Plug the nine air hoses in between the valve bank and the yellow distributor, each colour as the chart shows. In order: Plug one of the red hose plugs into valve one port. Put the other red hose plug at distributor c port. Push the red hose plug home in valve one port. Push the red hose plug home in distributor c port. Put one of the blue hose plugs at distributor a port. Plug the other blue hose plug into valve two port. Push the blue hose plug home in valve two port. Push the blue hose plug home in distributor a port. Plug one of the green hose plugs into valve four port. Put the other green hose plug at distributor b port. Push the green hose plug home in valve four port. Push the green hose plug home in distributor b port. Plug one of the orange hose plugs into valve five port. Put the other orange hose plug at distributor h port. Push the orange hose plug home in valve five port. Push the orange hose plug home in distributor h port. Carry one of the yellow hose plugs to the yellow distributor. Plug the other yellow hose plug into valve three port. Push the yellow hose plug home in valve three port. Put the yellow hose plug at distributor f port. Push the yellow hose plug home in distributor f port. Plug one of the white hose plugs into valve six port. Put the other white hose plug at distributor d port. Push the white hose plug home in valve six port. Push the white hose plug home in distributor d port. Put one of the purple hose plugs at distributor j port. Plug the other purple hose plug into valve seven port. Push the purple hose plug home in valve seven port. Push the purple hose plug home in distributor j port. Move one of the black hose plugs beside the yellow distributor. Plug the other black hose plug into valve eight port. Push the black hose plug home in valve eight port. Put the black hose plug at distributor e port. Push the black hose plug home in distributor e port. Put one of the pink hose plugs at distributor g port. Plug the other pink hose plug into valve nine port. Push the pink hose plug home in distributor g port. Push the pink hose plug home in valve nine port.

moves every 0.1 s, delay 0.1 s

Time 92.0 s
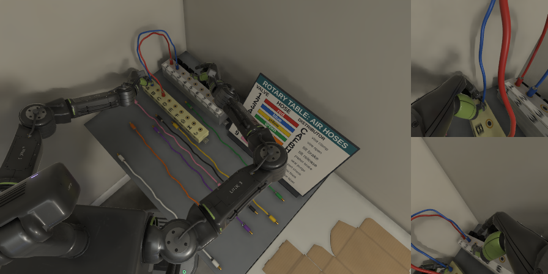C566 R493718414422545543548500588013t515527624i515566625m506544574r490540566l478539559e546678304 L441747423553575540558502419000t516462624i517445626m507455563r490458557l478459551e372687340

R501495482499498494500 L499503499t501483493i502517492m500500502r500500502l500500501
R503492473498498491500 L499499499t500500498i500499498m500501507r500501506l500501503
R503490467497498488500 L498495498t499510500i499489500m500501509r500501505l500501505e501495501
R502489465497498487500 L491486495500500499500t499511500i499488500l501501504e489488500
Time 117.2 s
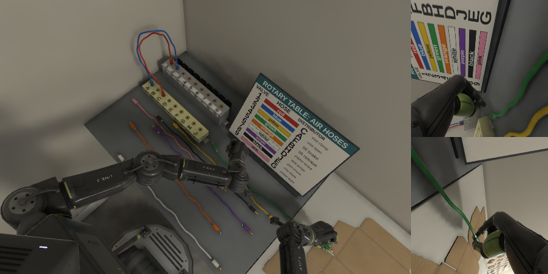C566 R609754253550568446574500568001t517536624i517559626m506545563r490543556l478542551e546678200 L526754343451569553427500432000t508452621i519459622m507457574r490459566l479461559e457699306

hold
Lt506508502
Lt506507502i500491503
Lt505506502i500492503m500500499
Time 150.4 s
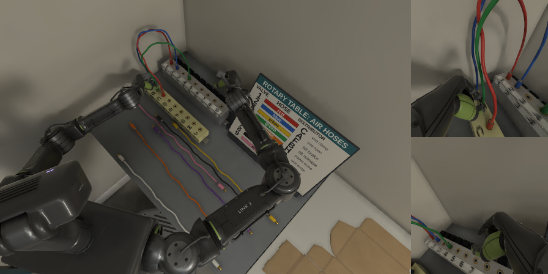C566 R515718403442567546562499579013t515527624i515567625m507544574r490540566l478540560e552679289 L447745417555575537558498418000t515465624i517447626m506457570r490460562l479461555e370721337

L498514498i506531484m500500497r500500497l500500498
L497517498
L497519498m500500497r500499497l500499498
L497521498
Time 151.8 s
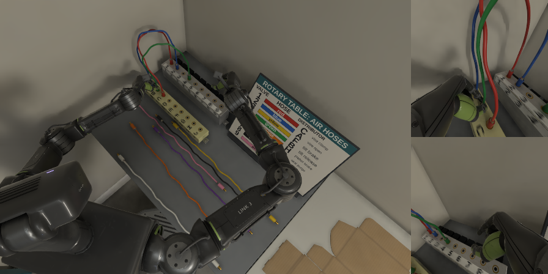C566 R515719399449576540559498580013t515527624i515567625m507544574r490540566l478540560e553676288 L446747417555575536557498418004t516467624i516441625m506457570r490459562l478460555e370721337

R494499483493496489500 L482480486501500500500t499505500i500496499m500500502r500500502l500500502e481495500
R494499483493497488500 L476476481501500502500t500501500m500500502e475493499
R495499484493497488500 L475474479500501504500r500500502e476491499
R495501485493496488500 L484483485497502509500m500499502r500500502l501500501e490489504
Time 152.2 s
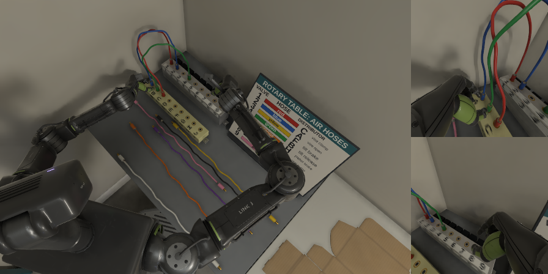C566 R513719392461587529555496584013t515527624i515567625m507544574r490540566l478540560e553671288 L438738411553576537558500418014t515474624i515432625m506457573r490459564l478460558e359719336

R496502485493497489500 L495495492495502514500e506488509
R496502485492497489500 L502501495494502516500
R497501484492497488500 L503502496494503516500l500501501
R497502480493498489500 L502502495494504515500
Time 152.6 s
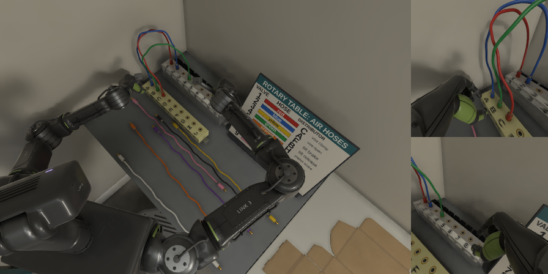C566 R512721385476596517550497587013t515527624i515567625m507544574r490540566l478540560e551667289 L436736407538588529554505416014t515473624i515433625m506456574r490459565l479460558e364714341

R496503476493498489500 L502502493495505515500
R497505471492500489500 L504502490498508514500
R499507467492502489500e499492499 L506503487500510513500
R500509464492503490500e500491497 L506503486501512512500
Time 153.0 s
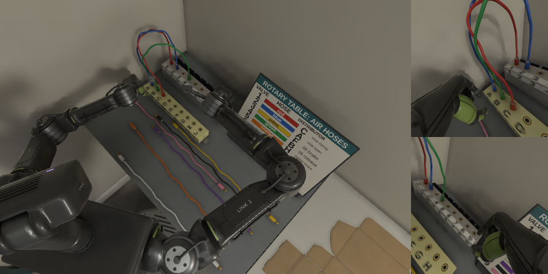C566 R512723376491599508548498588013t515527624i515567625m507544574r490540566l478540560e551665289 L436738404522595522546510412014t515473624i515433625m506456574r490459566l478461559e367711343

R501509462492503490500 L506503485501513511500
R501510462492504490500 L506503485502513510500
R500509464492504491500 L506503485502513510500e499495502
R500508470493503493500 L504502488501510508500
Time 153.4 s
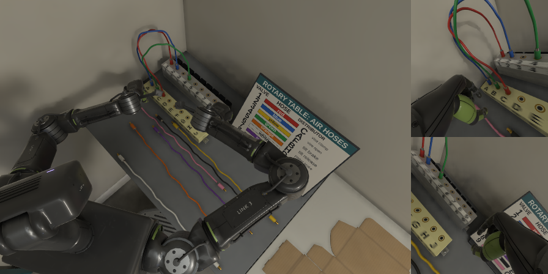C566 R513728357508600495553500585013t515527624i515567625m507544574r490540566l478540560e552662287 L439740397507598521523518404014t515473624i515433625m506456574r490459566l478461559e367710343

R500505478495502495500 L502501492501507505500
R500503488497501497500 L501501495500504503500
R499500496
hold
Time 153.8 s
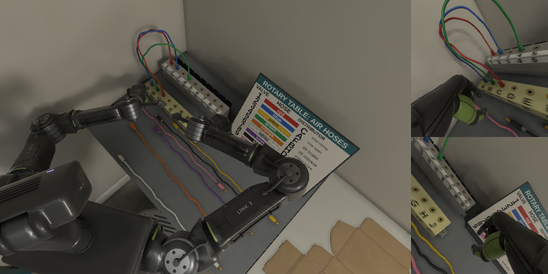C566 R514730349515598489555501583013t515527624i515567625m507544574r490540566l478540560e552662287 L440741394502598521512520403014t515473624i515433625m506456574r490459566l478461559e367709344

hold
hold
hold
B496500496
B486499484
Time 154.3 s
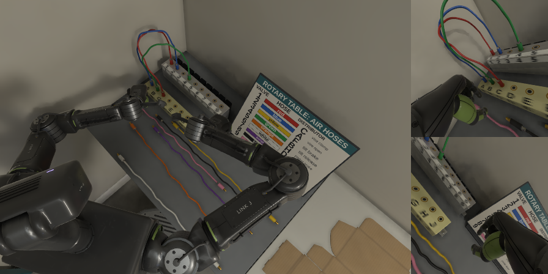C566 R514730349514598489555502583013t515527624i515567625m507544574r490540566l478540560e552662287 L440741394502598521513520403014t515473624i515433625m506456574r490459566l478461559e367709344

B473498467
B460498452
L500495493 B450498442
L499496495501500500500 B445498436
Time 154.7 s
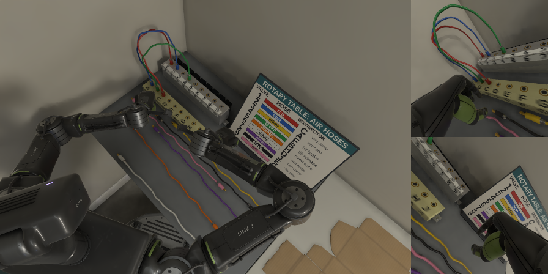C566 R522730326513598487564502577013t515527624i515567625m507544574r490540566l478540560e552662253 L454741379504598520501520402014t515473624i515433625m506456574r490459566l478461559e377709335

B445498436
B450499441
R499501505 B459499451
L500502505 B471499465
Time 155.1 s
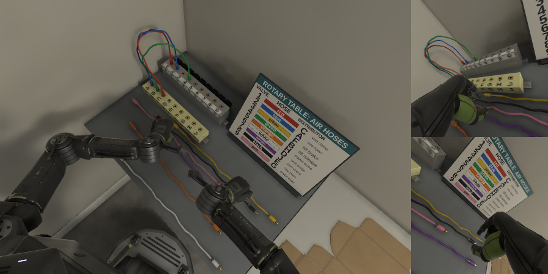C566 R529730283510598485578501563013t515527624i515567625m507544574r490540566l478540560e545662210 L472740348508598520483521404014t515473624i515433625m506456574r490459566l478461559e388709322

B485499482
hold
hold
hold
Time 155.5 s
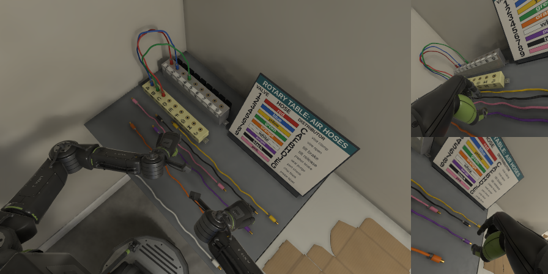C566 R529730274510598485580501559013t515527624i515567625m507544574r490540566l478540560e543662203 L476741342509598519478521405014t515473624i515433625m506456574r490459566l478461559e390709320

hold
hold
hold
hold
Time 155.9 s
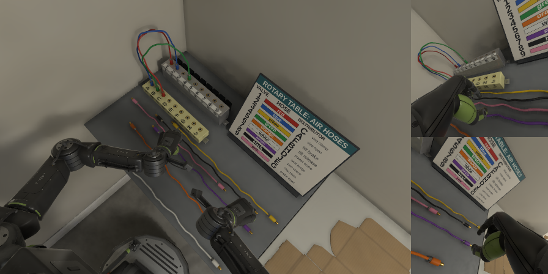C566 R529730274510598484580502559013t515527624i515567625m507544574r490540566l478540560e543662203 L476741342509598519478521405014t515473624i515433625m506456574r490459566l478461559e390709320

hold
hold
L498499500
R496501499498500498500 L491497503501502504500
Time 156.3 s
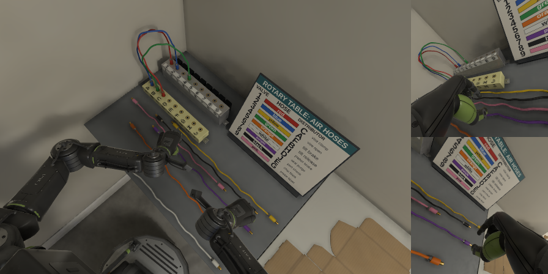C566 R529730274510598484580502559013t515527624i515567625m507544574r490540566l478540560e543662203 L476741342509598519478520405014t515473624i515433625m506456574r490459566l478461559e389709320

R492503499496499496500 L484497508503505508500
R489505499493499494500 L477496514504507511500
R488507500491499493500 L472496517505508513500
R488508500491499493500 L470496517505508514500
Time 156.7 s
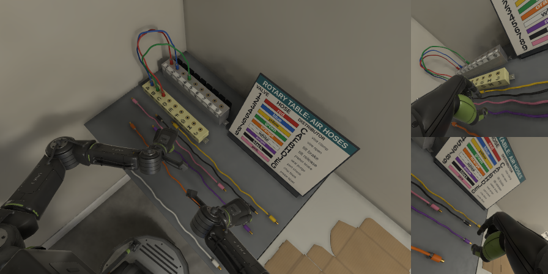C566 R526732274516596477580501560013t515527624i515567625m507544574r490540566l478540560e541662211 L468740347498597523468521408014t515473624i515433625m506456574r490459566l478461559e383705322

R488508499491499493500 L470496517505508514500
R488508498491498493500 L471496516505509515500e480486505
R487508499492498493500 L471497516505509515500e479484505
R488510499492499492500 L471499517505509514500
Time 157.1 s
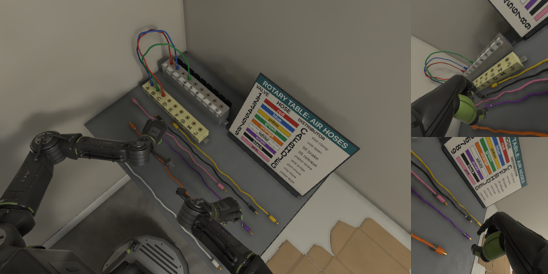C566 R522736273527589465578501562013t515527624i515567625m507544574r490540566l478540560e536663223 L454738355480593532451519415014t515473624i515433625m506456574r490459566l478461559e373699324

R488512499491499492500 L471503517505508514500
R488513499491499493500 L471508516505508514500
R488514499491499493500 L471512516505509514500
R488515498491498493500e481509526 L471513516505509515500
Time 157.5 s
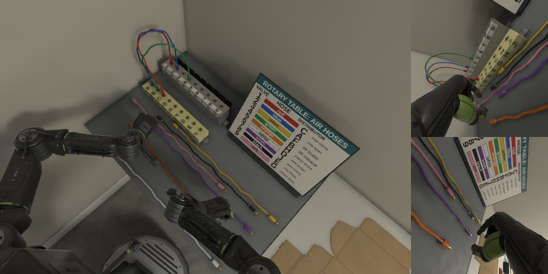C566 R517741273538580454577500563013t515527624i515567625m507544574r490540566l478540560e529668235 L441741363465584542437512423014t515473624i515433625m506456574r490459566l478461559e363697324

R489516498492498493500e478506526 L471514515505508515500
R491520498493499494500e481511522 L471518515505508514500
R493523498494499495500e485518517 L473521514505508513500
R496521499e491517510 L484522508503505507500
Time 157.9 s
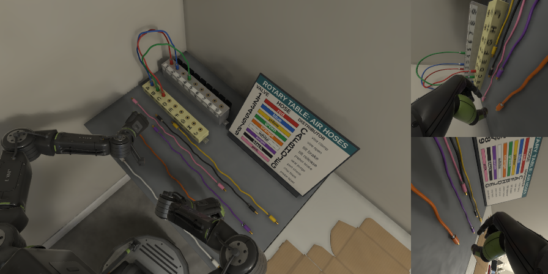C566 R513748272546571446576500565013t515527624i515567625m507544574r490540566l478540560e522671243 L429747370455573551427503432014t515473624i515433625m506456574r490459566l478461559e357697323

R499517499e495513505 L496522501e499506498
R501509498 L500512499
L501503498
hold
